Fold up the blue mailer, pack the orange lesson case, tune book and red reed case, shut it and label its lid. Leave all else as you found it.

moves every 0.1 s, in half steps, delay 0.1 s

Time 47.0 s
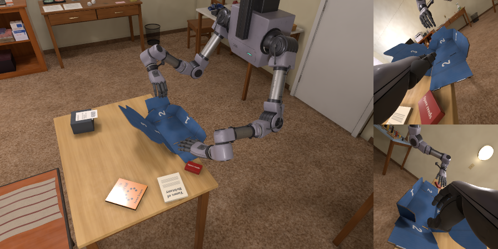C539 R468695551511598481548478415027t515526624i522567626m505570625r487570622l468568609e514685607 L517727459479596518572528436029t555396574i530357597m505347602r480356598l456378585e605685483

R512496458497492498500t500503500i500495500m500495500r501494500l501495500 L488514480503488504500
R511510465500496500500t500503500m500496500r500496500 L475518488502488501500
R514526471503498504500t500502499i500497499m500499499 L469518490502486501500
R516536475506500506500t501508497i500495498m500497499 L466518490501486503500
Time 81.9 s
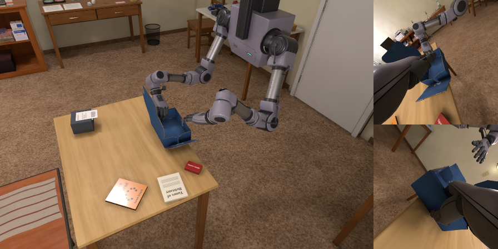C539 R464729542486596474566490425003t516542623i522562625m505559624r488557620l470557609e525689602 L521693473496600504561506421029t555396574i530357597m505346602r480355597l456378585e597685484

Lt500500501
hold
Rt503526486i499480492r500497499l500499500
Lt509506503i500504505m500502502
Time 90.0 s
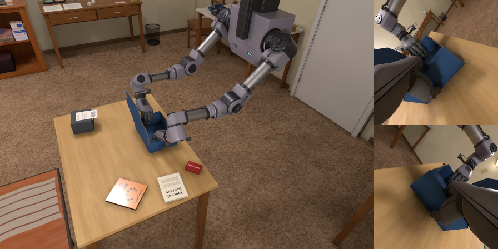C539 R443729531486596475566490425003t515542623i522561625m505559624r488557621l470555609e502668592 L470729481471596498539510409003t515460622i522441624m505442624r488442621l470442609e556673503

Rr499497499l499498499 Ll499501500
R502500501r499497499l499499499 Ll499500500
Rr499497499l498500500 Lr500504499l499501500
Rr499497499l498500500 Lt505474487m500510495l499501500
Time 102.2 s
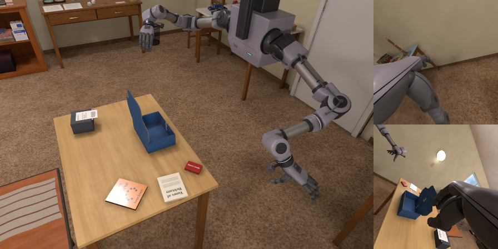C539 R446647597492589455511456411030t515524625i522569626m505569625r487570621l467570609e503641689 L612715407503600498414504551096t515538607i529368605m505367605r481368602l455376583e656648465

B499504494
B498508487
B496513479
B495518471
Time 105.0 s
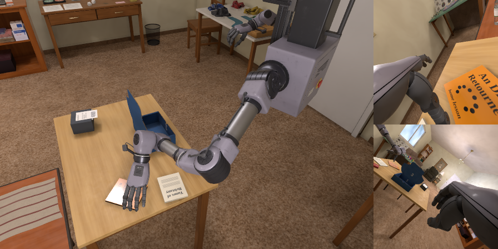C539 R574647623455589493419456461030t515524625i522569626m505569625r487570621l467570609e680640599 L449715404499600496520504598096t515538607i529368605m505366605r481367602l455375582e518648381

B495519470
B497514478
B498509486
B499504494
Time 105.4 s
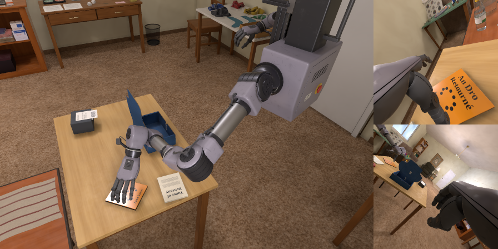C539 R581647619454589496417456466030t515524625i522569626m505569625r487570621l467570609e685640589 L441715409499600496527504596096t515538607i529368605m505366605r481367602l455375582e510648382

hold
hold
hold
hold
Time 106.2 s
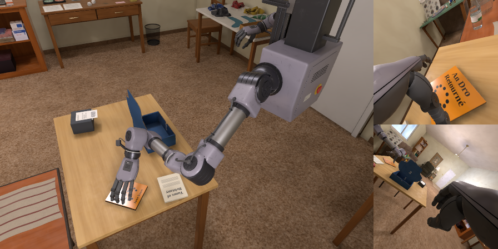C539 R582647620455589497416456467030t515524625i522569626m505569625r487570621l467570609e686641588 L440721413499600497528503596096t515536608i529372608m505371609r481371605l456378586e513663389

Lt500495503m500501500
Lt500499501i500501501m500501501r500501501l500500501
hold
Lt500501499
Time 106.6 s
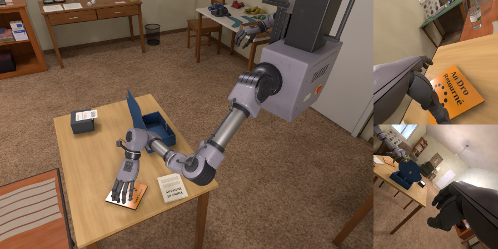C539 R582647619455589496417456467030t515524625i522569626m505569625r487570621l467570609e686641588 L440721412499600497528504596096t515533610i528374610m505372611r482373607l456380589e513663389

L501500501
Ll500499499
hold
hold
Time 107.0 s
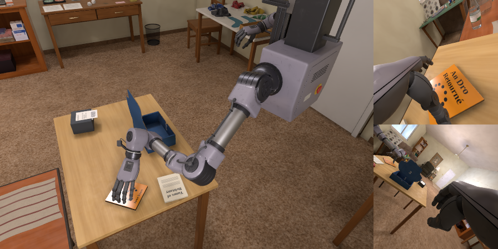C539 R582647619455589496417456467030t515524625i522569626m505569625r487570621l467570609e686641588 L440721413499600497528504596096t515533610i528374610m505373611r482373608l456380588e514663389

hold
L500518503
L500538506
L503542506
L501536501500498500500
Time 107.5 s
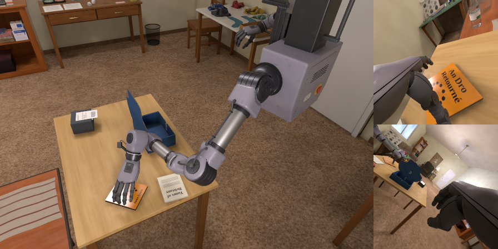C539 R582647619455589497417456467030t515524625i522569626m505569625r487570621l467570609e686641588 L440726413499600497528503596096t515532610i528374610m505373611r482373608l456380588e516670394

L499532499
L499528501
L501518501
hold
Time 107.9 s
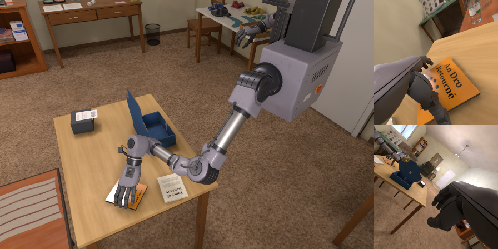C539 R582647619455589497417456467030t515524625i522569626m505569625r487570621l467570609e686641588 L440733414499600497527503596096t515532610i528374610m505373611r482373608l456380588e518675398

hold
Lt500498501i500502501m500502501r500502501l501502502
L500500500t500496505i499505504m500505504r501505504l501505505
Lt500496506m500505504
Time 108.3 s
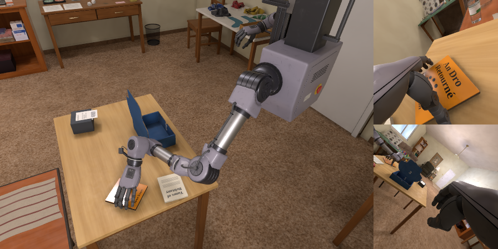C539 R582647619455589496417456467030t515524625i522569626m505569625r487570621l467570609e686641588 L440733413499600497527504596096t515531611i528375611m505374612r482374608l457381590e518675398

Lt500495505i500504504m500504504r500504504l501504504
Lt500495503i499505504m500505504r500504504l501504504
Lt500496501i499506504m500505504r501505504l501504504
Li499507504m500506504r501506504l501505504
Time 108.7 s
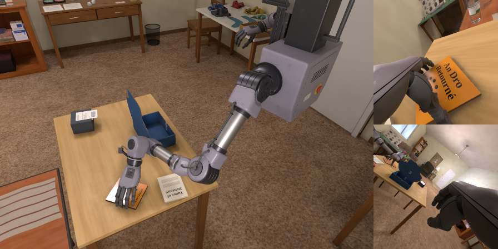C539 R582647619455589496417456467030t515524625i522569626m505569625r487570621l467570609e686641588 L440733414499600497527503596096t515528615i527381616m505380617r482380614l458387595e518674398

Li500501500m500506503r501506504l501505503
Lm500506503r501506503l501505503
Lt501495502m500506503r501506503l501504503
Lt500501499m500506503r500501500l501504503
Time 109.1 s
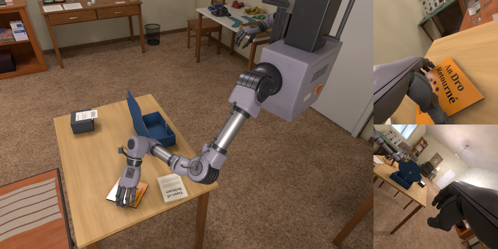C539 R582647619455589496417456467030t515524625i522569626m505569625r487570621l467570609e686641588 L440732414499600497527503596096t515524617i527384617m505384620r483386618l459393599e518674398

Li500499499m500506503l501504503
Lm500507503l501504503
Lt500495502i500501500m500504500r500502501l500498499
Lt500485505i500506503m500507501r500504501
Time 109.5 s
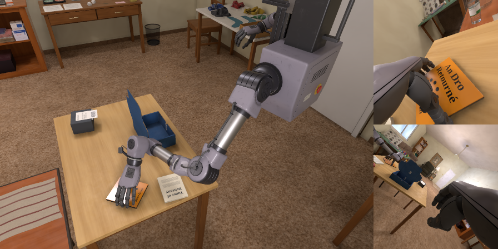C539 R582647619455589496417456467030t515524625i522569626m505569625r487570621l467570609e686641588 L440732413499600496527504596096t515523617i527382616m505385622r483385617l460398603e518674398

Lt500474508i499511505m500510502r500505502
Lt500472507i500511504r500505502
Lt500472507m500511502
Li500510503r500506502
Lt501473507i500510504
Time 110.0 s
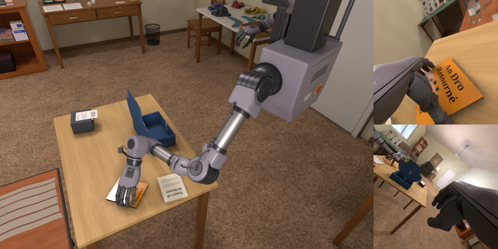C539 R582647619455589496417456467030t515524625i522569626m505569625r487570621l467570609e686641588 L440732414499600497527503596096t515521618i527386618m505386621r483386617l460394601e518674397

Li500510504
L503500500
L503492500
L501476499
L500456497
L497434497
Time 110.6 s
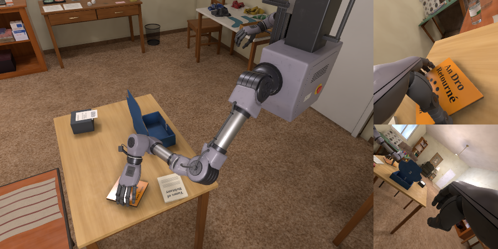C539 R582647619455589496417456467030t515524625i522569626m505569625r487570621l467570609e686641588 L440727414499600497527503596096t515521618i527386618m505386621r483386617l460394601e516670394

L499426499
L500450500
hold
hold
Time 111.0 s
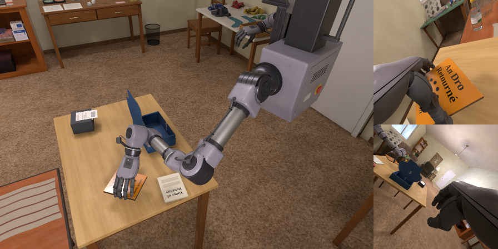C539 R582647619455589496417456467030t515524625i522569626m505569625r487570621l467570609e686641588 L440717413498600496527504596096t515521618i527386618m505386621r483386617l459394601e512660388

Lt500474506i500509503r500507502
hold
hold
L499500499
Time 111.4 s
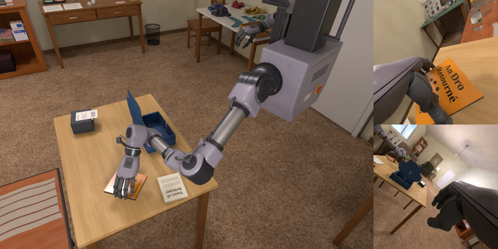C539 R582647619455589496417456467030t515524625i522569626m505569625r487570621l467570609e686641588 L440717413499600497527504596096t515520618i527385618m505386621r483386617l459394601e512659388

hold
L499498499t500475506i500510503m500512502
hold
hold
hold
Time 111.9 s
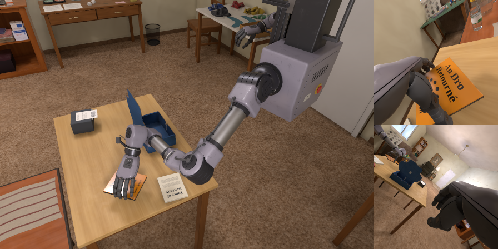C539 R582647619455589496417456467030t515524625i522569626m505569625r487570621l467570609e686641588 L440717413499600497527503596096t515520618i527385618m505386621r483385617l459394601e511659387

L505498474
L510498455
L508496466
hold
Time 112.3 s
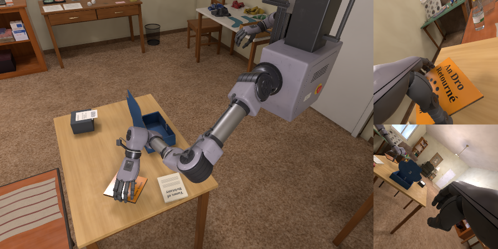C539 R582647619455589496417456467030t515524625i522569626m505569625r487570621l467570609e686641588 L441717408499600496527504596096t515520618i527385618m505386621r483386617l459394601e508646381

hold
Lt500476506i500509503m500512503r500508503
hold
B502497505
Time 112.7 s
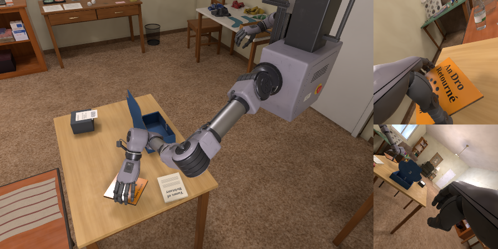C539 R582647619455589496417456467030t515524625i522569626m505569625r487570621l467570609e686641588 L442717407499600497527503596096t515520618i527385618m505386621r483386617l459394601e506640380

B505491513
L501502504 B508484523
Lt499477506i500509503r500509503 B511479532
B514473541
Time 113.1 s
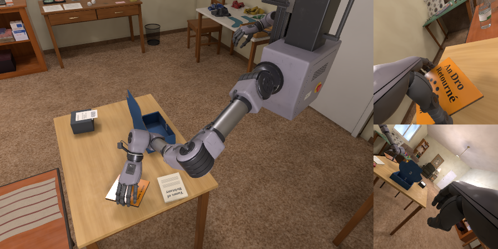C539 R576647623455589494418456462030t515524625i522569626m505569625r487570621l467570609e680641599 L447717404499600497522503597096t515520618i527385618m505386622r483386617l459394601e515641381

B517468549
B521463556
B523459562
B525456568
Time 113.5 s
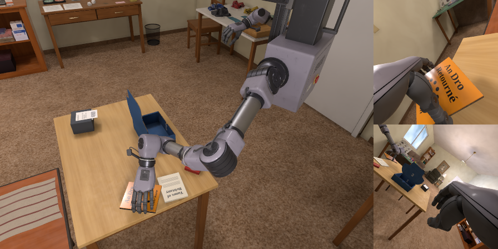C539 R558647632456589487425456450030t515524625i522569626m505569625r487570621l467570609e663641627 L464717396500600497507503600096t515521618i527386618m505386622r483386618l459394601e536641384

B527453572
B529451576
Li500508503 B530449579
B530448581
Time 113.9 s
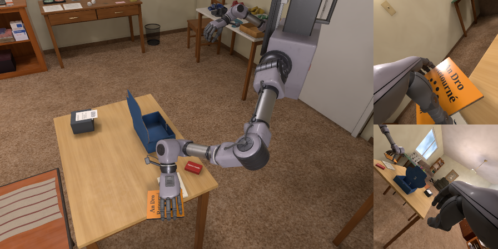C539 R529647641461589478438456435030t515524625i522569626m505569625r487570621l467570609e632641660 L491717389500600497484503599096t515521618i527386618m505386622r483386618l459394601e565641394

B530449579
B530450578
B529451576
Li500508503r500510503 B528452575
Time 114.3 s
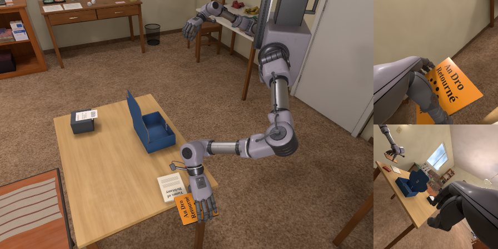C539 R497647642467589469456456422030t515524625i522569626m505569625r487570621l467570609e592641685 L520717389501600497461503592096t515521618i527386618m505386622r483386618l459394601e591641411

Li500508503 B526455569
Li500508503 B523458564
Li500508503 B521462558
Li501508503 B519466552
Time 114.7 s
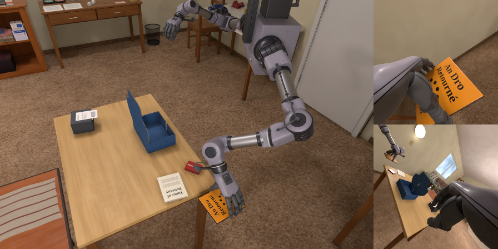C539 R469647637474589463473456414030t515524625i522569626m505569625r487570621l467570609e555641699 L545717395502600497443503582096t515521618i527386618m505386622r483386618l459394601e609641430

Li501508503 B515472542
Lt498477506i501508503 B512477535
Li501508503 B509483526
Li501508503 B506489518
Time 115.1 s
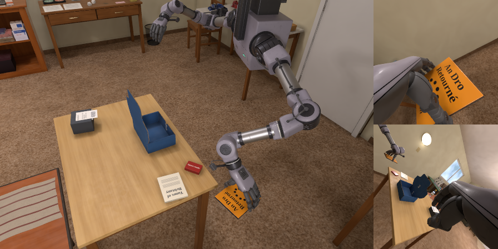C539 R454647632479589460484456412030t515524625i522569626m505569625r487570621l467570609e534641703 L559717401502600497433503574096t515521618i527386618m505386622r483386618l459394601e617641442

Lt499477506i501508503 B503495508
Li501508503
Li501508503
Li501508503
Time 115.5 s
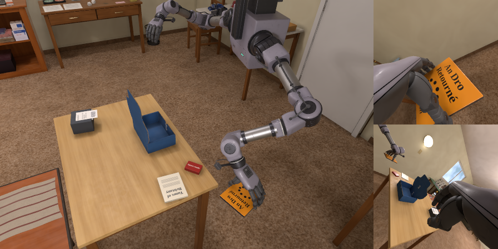C539 R451647631480589459486456411030t515524625i522569626m505569625r487570621l467570609e531641703 L561717402502600497431503573096t515521618i527386618m505386622r483386618l459394601e618641443

Li501508503
Li501508503
Li501508503
Lt500478506i501507503r500511504
Li501507502r500511504
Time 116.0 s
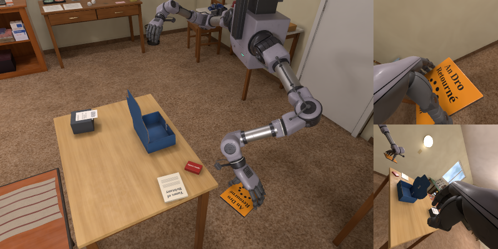C539 R451647631480589459486456411030t515524625i522569626m505569625r487570621l467570609e532641703 L562717402502600497431503573096t515521618i527386618m505386622r483386618l459394601e618641443

Li501507502r500511504
Li501507502r500512504
L487498513499512498500i501507503r500512504
L470494532495528497500t498478506i501507503r500512504
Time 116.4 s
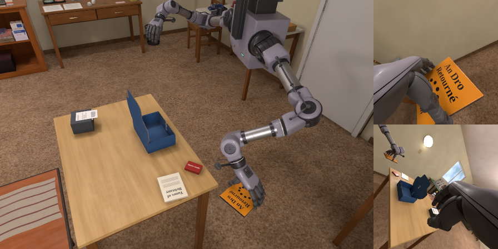C539 R451647631480589459486456411030t515524625i522569626m505569625r487570621l467570609e531641704 L561717402503600497432504573096t516521618i527386618m505386622r483387618l459394601e618643445

L463494545493536496500i501507503r500512504
L461494544493536496500i501507502r500512504
L461494542495536497500i501507502
L462494540493536494500i501507502r501513504
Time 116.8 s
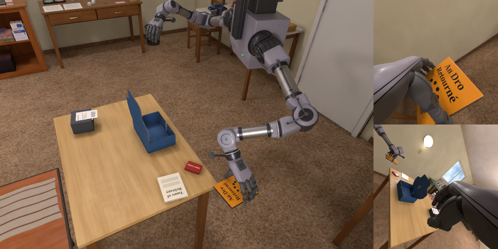C539 R451647631480589459486456411030t515524625i522569626m505569625r487570621l467570609e531641703 L553715411504600492454509588096t515521618i527386618m505386622r483387619l459394601e620659453

L464492541493536494500i501507503r501513504
L463494545495536497500t498477506i501507503r500513504
L463494543495536497500i501507503r500512504
L464492541493536496500i501507502r500512504
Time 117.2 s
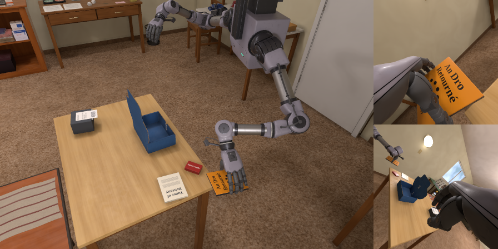C539 R451647631480589459486456411030t515524625i522569626m505569625r487570621l467570609e531641704 L545714420505599486481515597096t515521618i527386618m505387622r483387619l459394601e619672464

L464492541493534496500i501507502r500512503
L463494543495536497500i501507502r500511503
L463494543495538497500i501507503r500511503
L463492543495536497500i501507503r500512504
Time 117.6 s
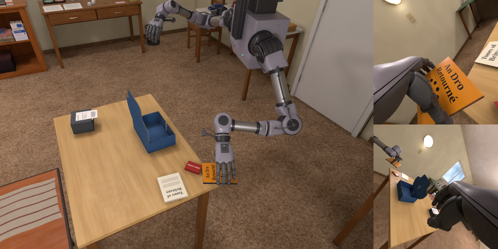C539 R451647631480589459486456411030t515524625i522569626m505569625r487570621l467570609e531641704 L537712429504598479508520598096t515521618i527386618m505386622r483387619l459394601e618682475

L463492543493536496500i501507503r500512504
L461492544493536496500i501507502r500512504
L463494543495536495500i501507502r500511503
L466494541495536495500i501507502r500511503
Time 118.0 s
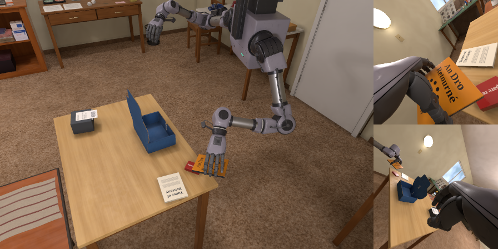C539 R451647631480589459486456411030t515524625i522569626m505569625r487570621l467570609e531641703 L530710437501597474532524592096t515521618i527386618m505386622r483387619l459394601e617687484

L466492541495536497500i501507503r500511503
L464494541495536497500i501507503r500511503
L464494541495536497500i501507503r500512503
L463492543495536497500i501507502r500512503
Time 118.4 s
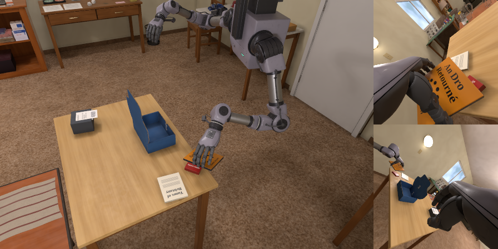C539 R451647631480589459486456411030t515524625i522569626m505569625r487570621l467570609e531641703 L521709447496595469560527576096t515521618i527386618m505386622r483387619l459394601e614693497

L466494541495536497500i501507502r500513504
L464494541495536497500i501507502r500512504
L464494541495536497500i501507503r500512504
L463494543495536497500i501507503r500512504
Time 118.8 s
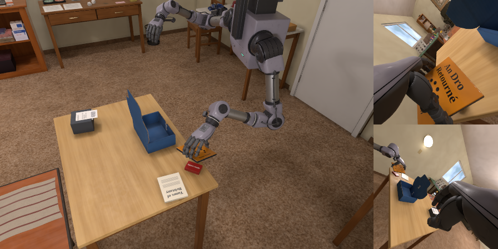C539 R451647631480589459486456411030t515524625i522569626m505569625r487570621l467570609e531641703 L514707455491594467576527558096t515521618i527386618m505386622r483387619l459394601e611696503

L465494543495536497500i501507503r500511503
L466494541495536495500i501507502m500512502r500511503
L464494541493536494500i502507502r500511503
L464494541493536496500i502507502r500512503
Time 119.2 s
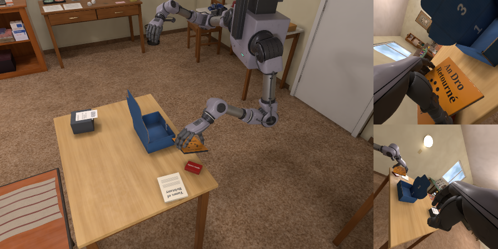C539 R451647631480589459486456411030t515524625i522569626m505569625r487570621l467570609e531641703 L505706465485593466591526531096t515521618i527386618m505386622r483387619l459394601e604698513

L463496543495536497500i502507503r500512503
L464496541495536495500i502507503r500512504
L464494539495536495500i502507503r500512504
L466496541495536497500i502507502r500512504
